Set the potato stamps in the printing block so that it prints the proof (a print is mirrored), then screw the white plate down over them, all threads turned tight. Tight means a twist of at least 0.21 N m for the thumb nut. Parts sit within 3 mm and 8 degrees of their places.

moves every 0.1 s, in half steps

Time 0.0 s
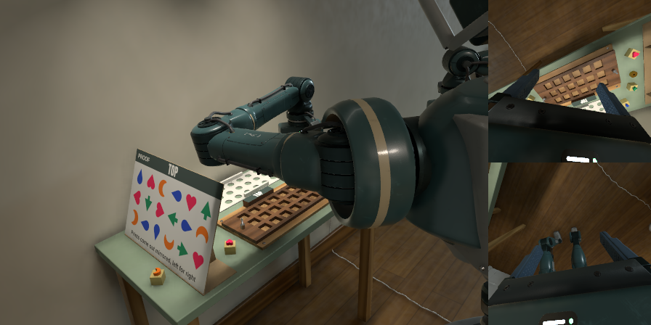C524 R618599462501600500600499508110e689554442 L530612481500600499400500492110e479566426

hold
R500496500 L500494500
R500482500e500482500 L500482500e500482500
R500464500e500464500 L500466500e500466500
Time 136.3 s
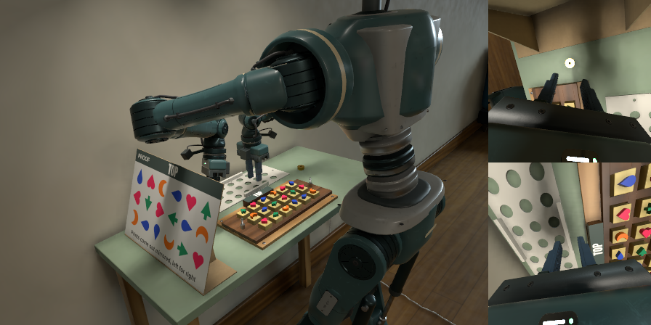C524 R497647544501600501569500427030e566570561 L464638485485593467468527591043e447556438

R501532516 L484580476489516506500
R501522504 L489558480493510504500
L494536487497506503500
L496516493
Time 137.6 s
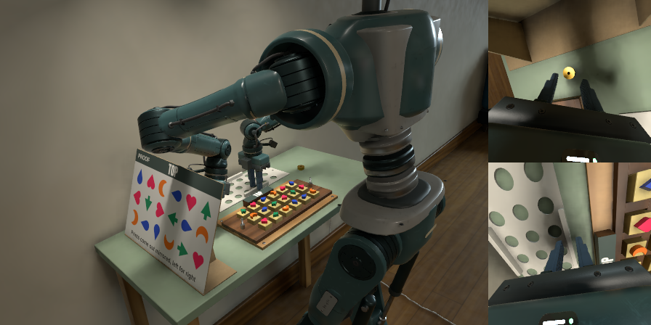C524 R498656545502600501569499427024e566574558 L462649481480591463473531591043e449562439

R501520502
R500512500
R499506498
hold
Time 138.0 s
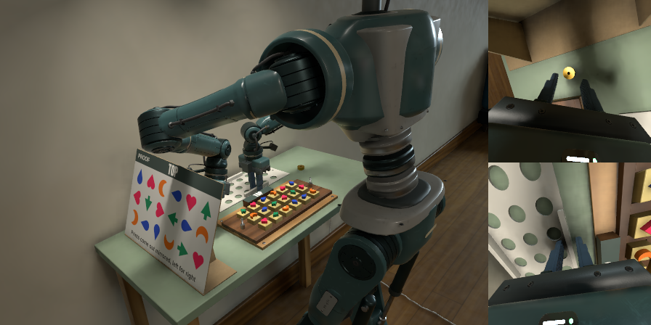C524 R498659545502600501569499427024e565576557 L462649481480591463473531591043e449562439

R500502500
R500500500500500500476
R500500500
hold
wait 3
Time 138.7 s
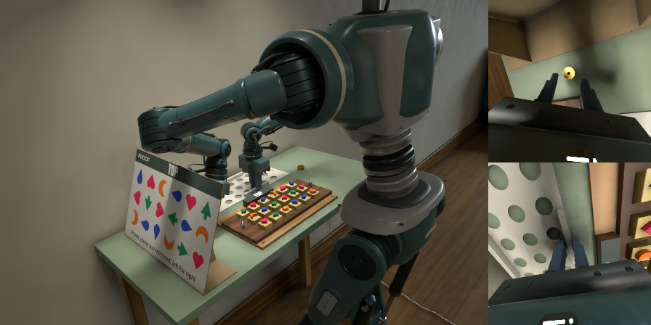C524 R498659545502600501569499427011e565576557 L462649481480591463473531591043e449562439

hold
hold
R500496500
R500480500
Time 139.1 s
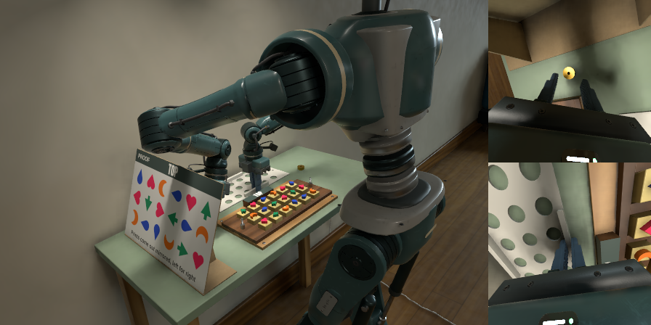C524 R498658545502600501569499427009e565576557 L462649481480591463473531591043e449562439

R500460500
R503434495
R508420487
R520436466
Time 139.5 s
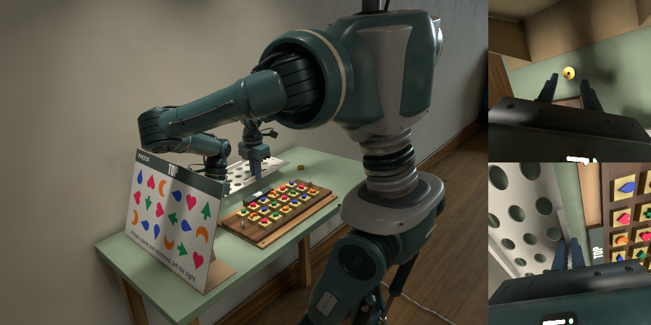C524 R499644543501600501569500427008e567570561 L462649481480591463473531591043e449562439

R532464443
R544486422
R550496410
R554500404
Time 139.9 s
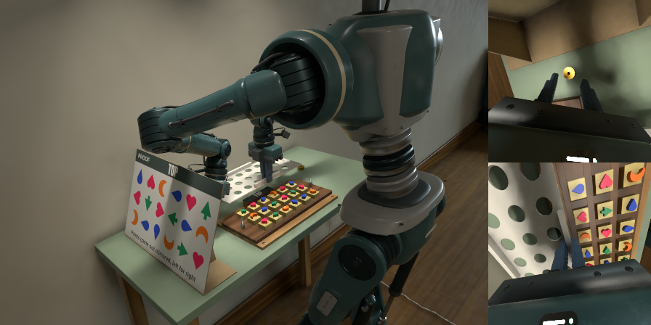C524 R509642526501600501569500427008e570570563 L462649481480591463473531591043e449562439

R552498404
R552500404
R551498407
R550500410500500500500
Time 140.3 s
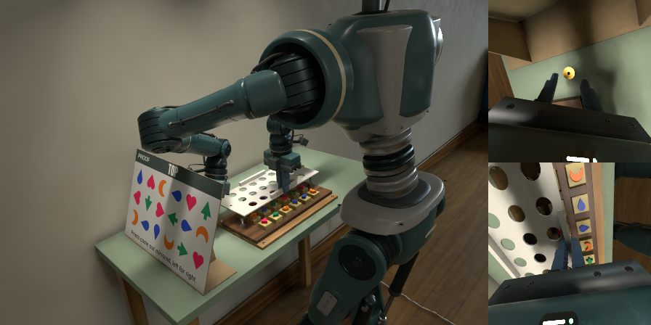C524 R520642506501600502569500427008e570575560 L462649481480591463473531591043e449562439

R544502418
R533508442
R517512469
R506510487
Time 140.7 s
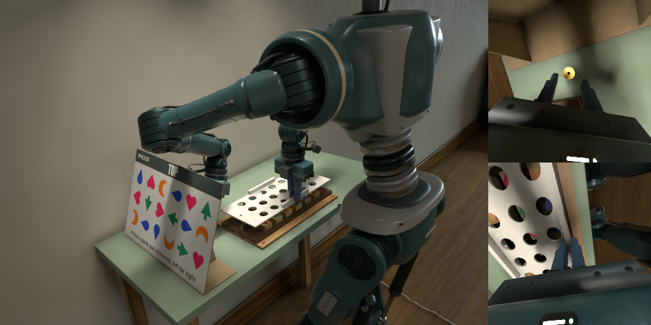C524 R526644495501600502569500427008e568580556 L462649481480591463473531591043e449562439

hold
R500500500501500502500
hold
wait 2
R501500502
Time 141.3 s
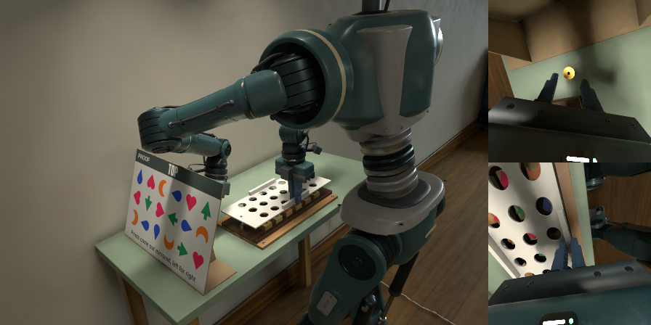C524 R526644495501600501569500427008e568581555 L462649481480591463473531591043e449562439

R501502504
R501506504
R501510502
R500514500
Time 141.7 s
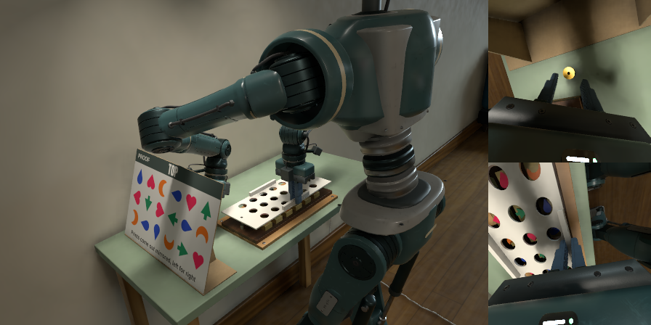C524 R526646496501600501569500427008e568581556 L462649481480591463473531591043e449562439

R499516498
R500516500
R498514501
R498510501
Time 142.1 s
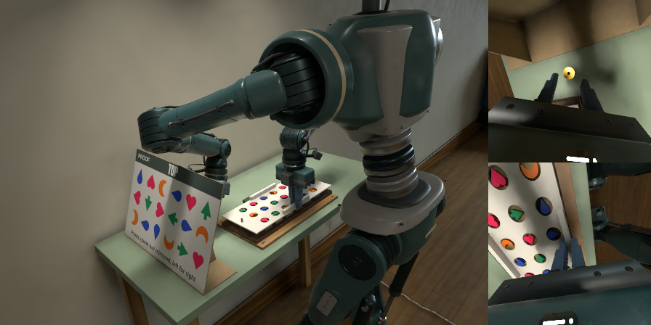C524 R526649496501600502569500427008e569582555 L462649481480591463473531591043e449562439

R500506500
R500502500
hold
hold
L498512494499500498495
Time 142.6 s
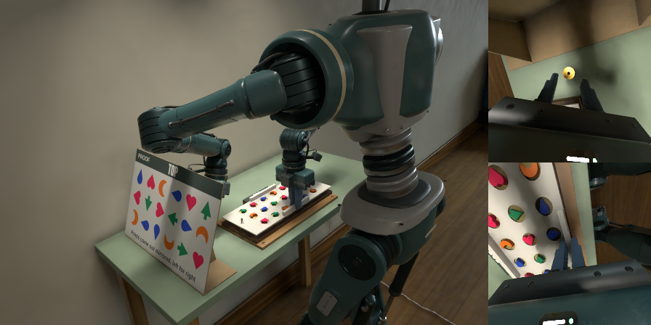C524 R526650496501600502569501427008e569583554 L462649481480591463473531591043e449562439

L496522489
L494528487502500499500
L494528489
L497524491
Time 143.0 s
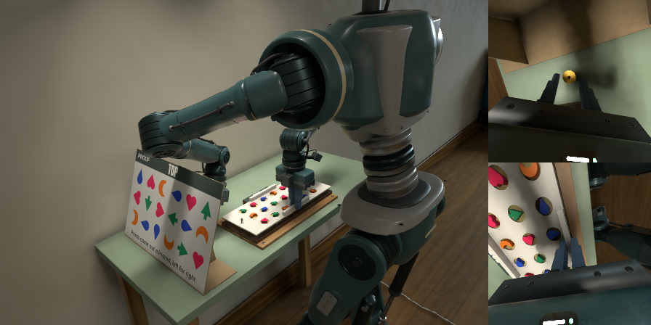C524 R526650496501600502569501427008e569583554 L461655479481591464474531592038e449565438

L497518492
L498512494
L499506496
L499502498
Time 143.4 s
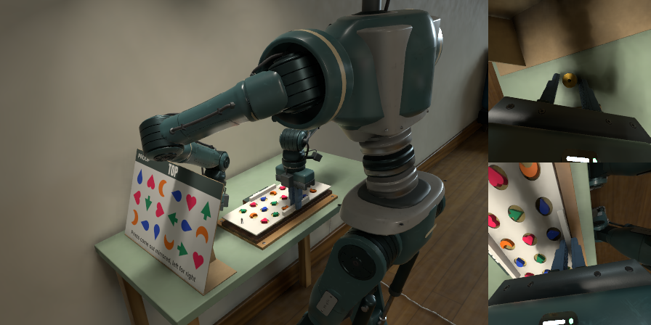C524 R526650496501600502569501427008e569583554 L460657477481591464474530592038e450566437

hold
R500502500500500500512 L499502498498500501483
hold
hold
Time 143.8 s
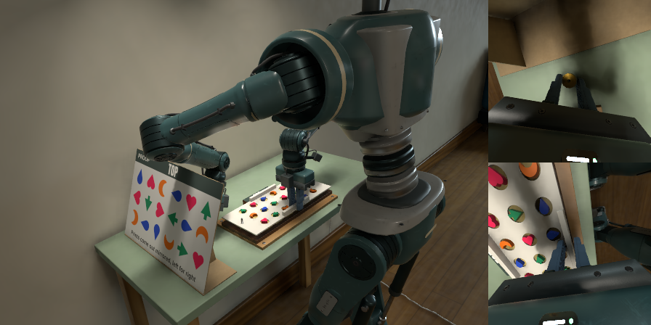C524 R526650496501600502569501427020e569583554 L460657477481591464474531591025e450566437

hold
hold
hold
R500498500 L500502500
R500482500 L503486508
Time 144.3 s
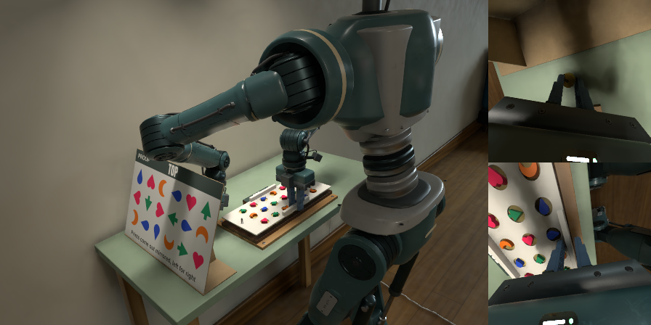C524 R526650495501600502569501427020e569583554 L460657477481591463474531591022e450566437

R500466500500500500524 L507466515
R501466508500494500500 L516438524502494499500
R504476520500486500500 L524422528502486499500
R510486549500476500500 L528438522500480500500e496474514
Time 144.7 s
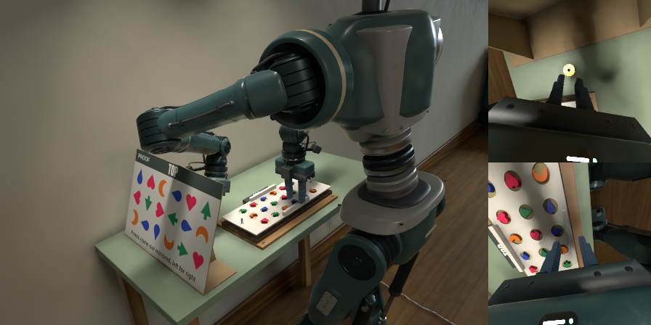C524 R526644497501600502572501431039e569579557 L463646482483591463469530590021e448561438

R516492579500468500500 L533464510500474500500e499486511
R520498597498468501500 L537484498501466502500
R519500601498468501500 L540494493503462501500
R520500603500468500500 L541500490503462501500
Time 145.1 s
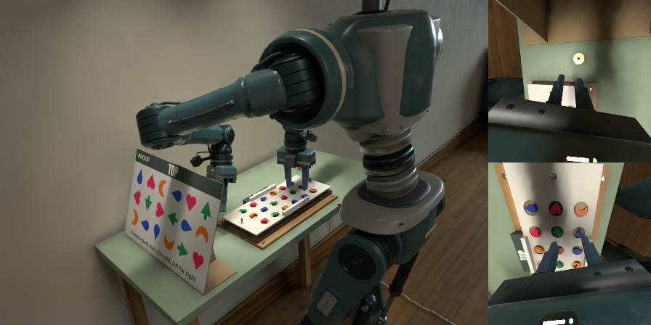C524 R530643516500600501586500449044e581570567 L471641482491592461449529581021e448561440

R520500605502468499500 L543500490503462501500
R520502603500468500500 L541500490501460502500
R520502603500468500500 L541500490500460500500
R520500605500468500500 L539502491500462500500
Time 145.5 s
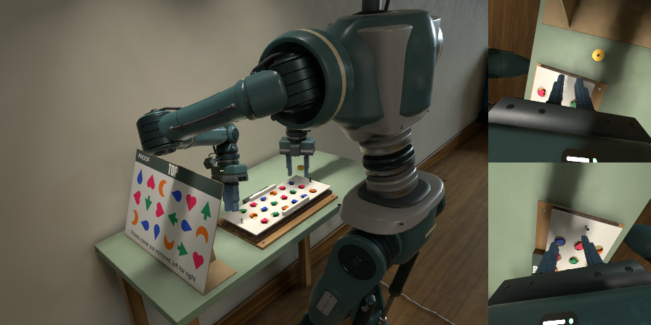C524 R534643539500600501596500471044e595561573 L480640480501592461427528563021e449563438

R518500606500468500500 L534504493501466502500
R520500603502468499500 L522508497501474502500
R520500603502468499500 L510512499502484499500
R520502603500468500500
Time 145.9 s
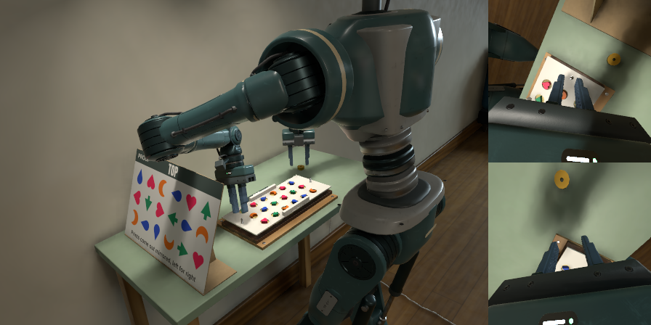C524 R539643561501600501600499494044e604556575 L485642480508592462416527548021e449566436

R520504603500468500500 L500502500500498500500
R518516591502468499500 L500500500
R514528573502470499500
R509534546502478499500
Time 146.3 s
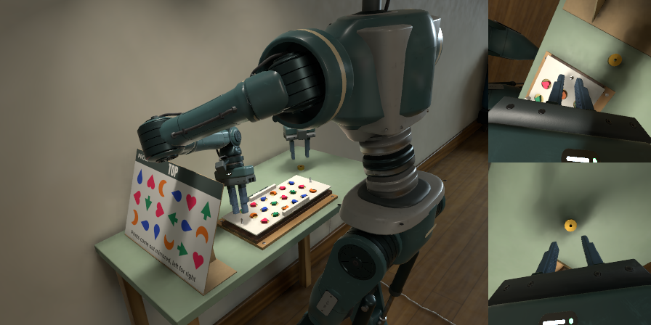C524 R542646580501600500599499516044e607555575 L485642480508592463416526547021e449566436

R504532520500486500500
R499520504
hold
R500500500
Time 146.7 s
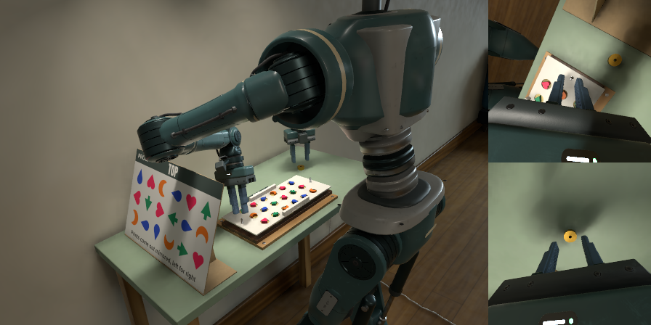C524 R543650583501600500597499523044e606557575 L485642480508592463416526547021e449566436

hold
hold
hold
Le497484509
Le494466519
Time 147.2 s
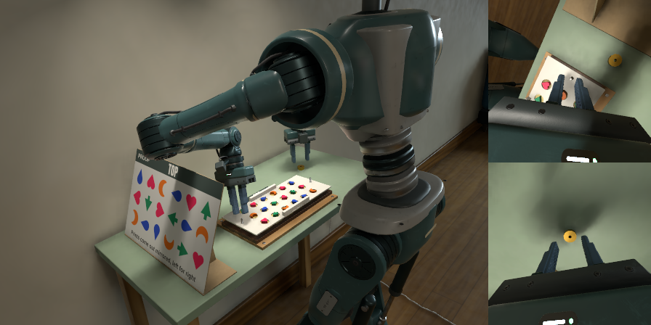C524 R543650583501600500597499522044e606557575 L485642479508592462416526547021e449565436

L501500502e494458525
Le494456527
Le497454528
Le499464523
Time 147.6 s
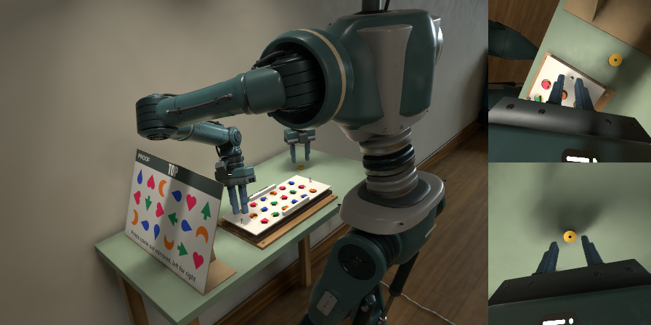C524 R543650583501600500597499522044e606557575 L485642480508592463416526547021e448556442

hold
hold
hold
R501512502500498500493
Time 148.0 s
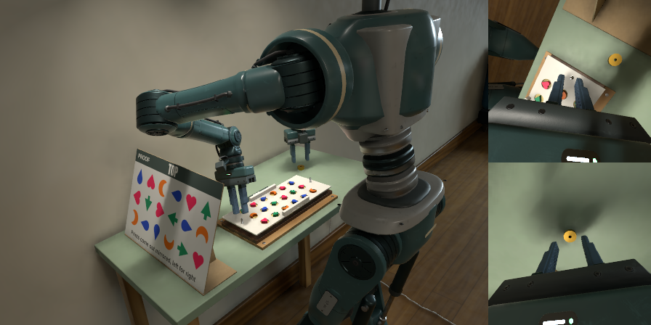C524 R543650583501600500597499523044e606557575 L485642480508592462416526547021e448553443

R501524502
R501530502
R500530500
R500526500
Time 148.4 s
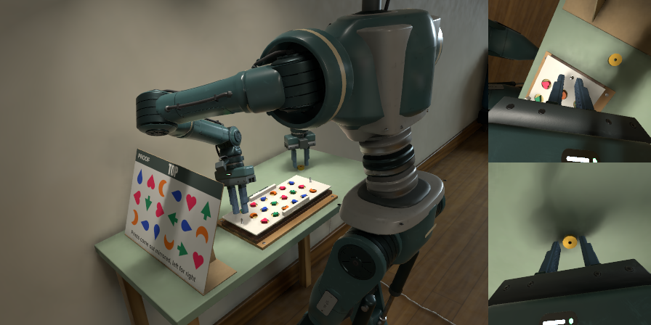C524 R543657583501600500597499523037e604560574 L485642480508592463416526547021e448553443

R500520500503500501500
R502514499
hold
R500502500
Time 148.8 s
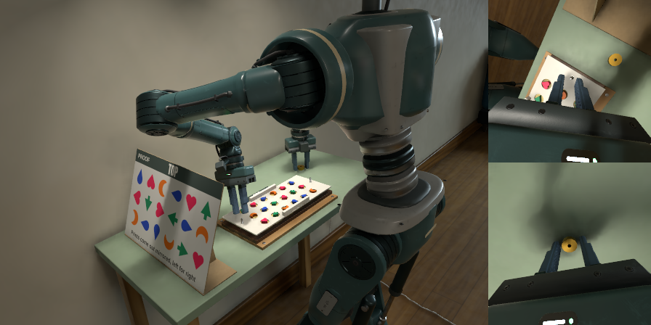C524 R543659583501600501597499523037e604562574 L485642480508592463416526547021e448553443

R498500501500500500484
hold
R500500500
hold
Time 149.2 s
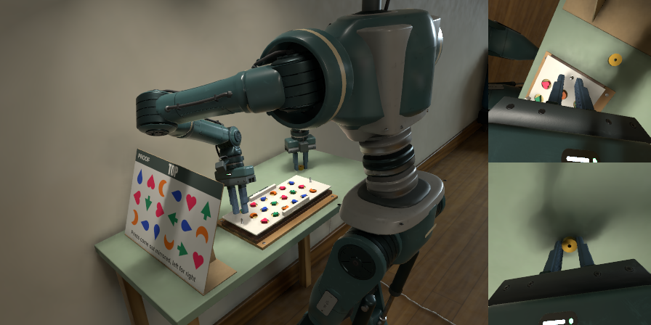C524 R543659583501600501597499523027e604562574 L485642480508592463416526547021e448553443

R500498500 L497500499500500500523
R500484500500500500492 L487500500501506504500
R500464500 L473498501503512509500
R499438498e518464509 L454498503506518517500
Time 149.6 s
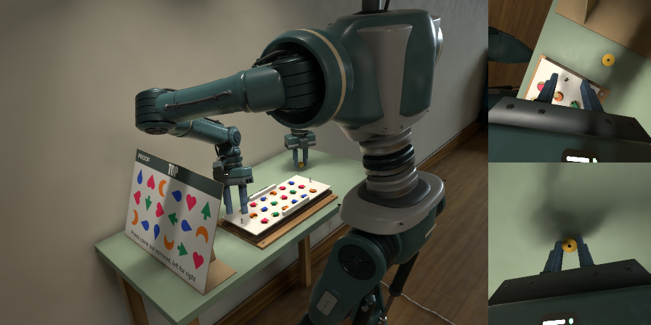C524 R543654583501600501597499523026e605560574 L481642480501593464418522552044e448553443

R501424491e518460509 L441500505509524520500
R500434475e521466506 L434500505511528521500
R501454458 L434502505511526520500e496480493
R501478434 L445518499508520516500e496488493
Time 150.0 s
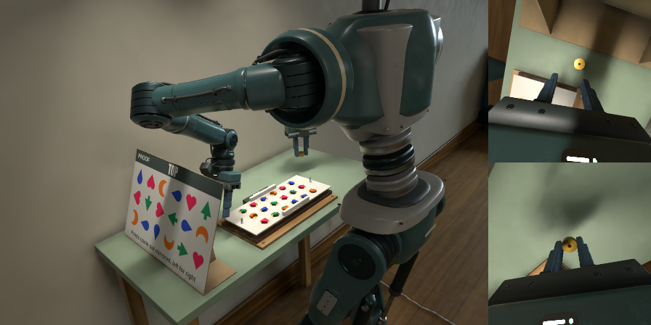C524 R543641577500600502597499523026e609552575 L467643481481594472427506568044e447548442

R501492415 L456532496506514513500
R502500404 L472538492504510507500
R501500401497500499500 L483534493e500524487
R502502398 L492522494501502502500e501522491
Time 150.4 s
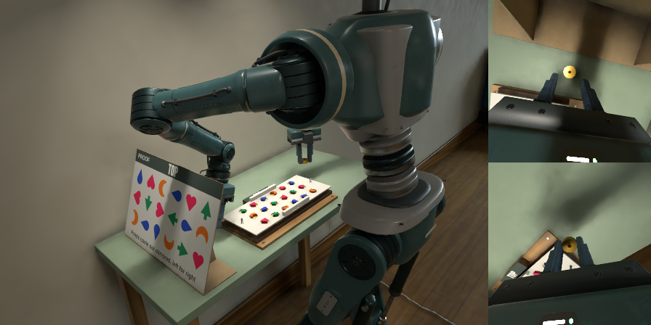C524 R543641556501600501597499523026e608554575 L462650479476594476431501573044e446551440

R501500401
R501500409
R502504419
R501510445
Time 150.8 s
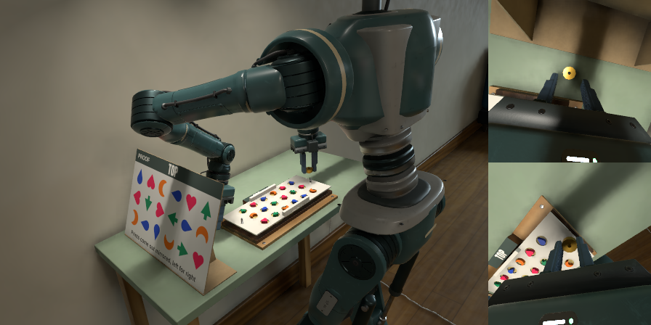C524 R544642538501600501597499523026e602558575 L462651479475594476431500573044e447552440

R501516470
R501512489
hold
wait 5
R499500503
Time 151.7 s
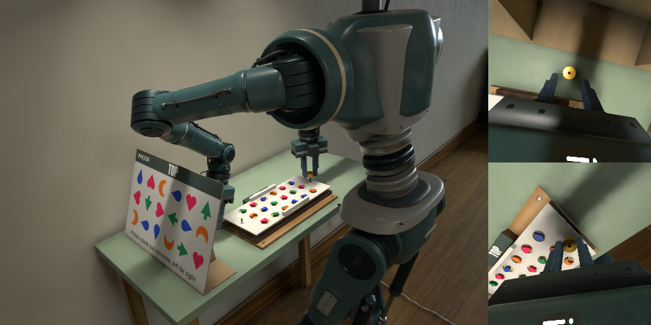C524 R544644536501600501597499523026e600560574 L462651479475594476431500573044e447552440

hold
hold
hold
R503500501 L497512497500500500494
R504500501503500501500 L495524491
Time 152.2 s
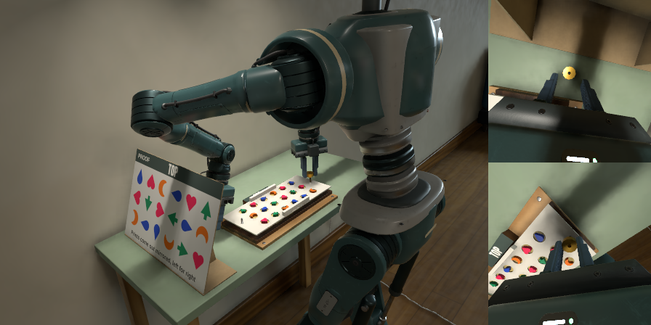C524 R544644536501600501597499523026e601560574 L462651479475594476431500573044e447553440

R503502501 L494528489
R502504499 L493528492
R500506500 L494524494
R500506500 L494518496e501516491
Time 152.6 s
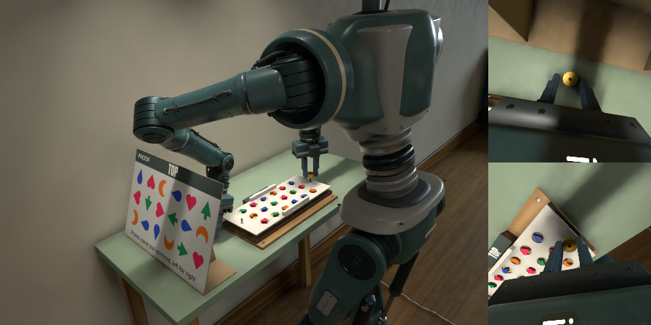C524 R544645536500600502597499523026e601561574 L460657477475594476431500573038e447556439

R500508500 L497512497e501520485
R500508500 L497506499e501514489
R500506500 Le500508494
L498500501
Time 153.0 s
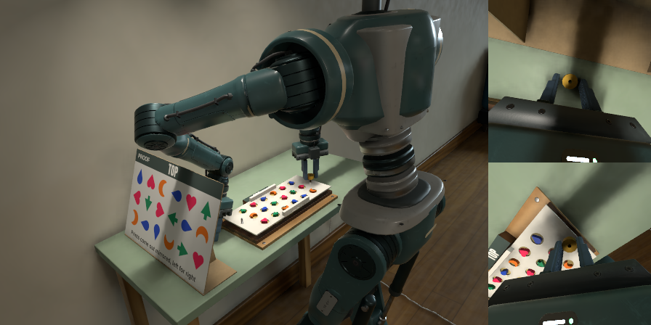C524 R544646536500600502597499523026e601562574 L460659477475594476431500573038e447559437

hold
L499500498500500500483
hold
hold
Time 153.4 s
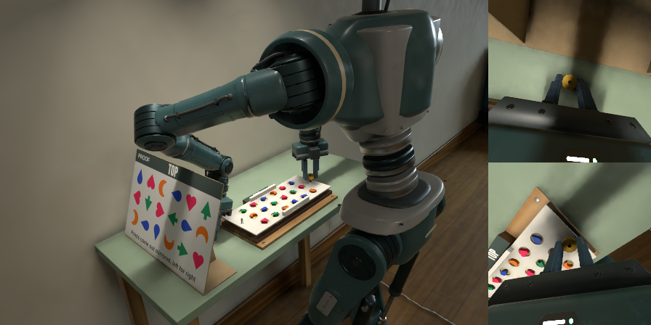C524 R544646536500600502597499523026e601562574 L460659476475594476431500573026e447559437

hold
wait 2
L503498501500500500493
L506484504500500500504
L509466509
